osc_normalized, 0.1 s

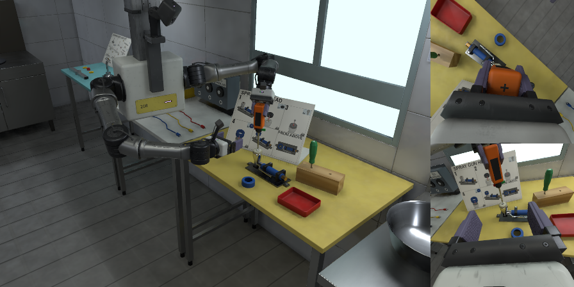R 564 135 242, -34 94 -9, 94 34 0, 88. L 473 333 287, 37 -44 -82, -77 -64 0, 42. Base. Camera 1659 -509 884, -79 41 -46, 47 88 -1

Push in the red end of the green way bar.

[0.000, 0.000, 0.000, 0.000, 0.000, 0.000, -0.87, -0.001, 0.002, -0.011, 0.000, 0.000, 0.000, 0.46, 0.000, 0.000, 0.000]
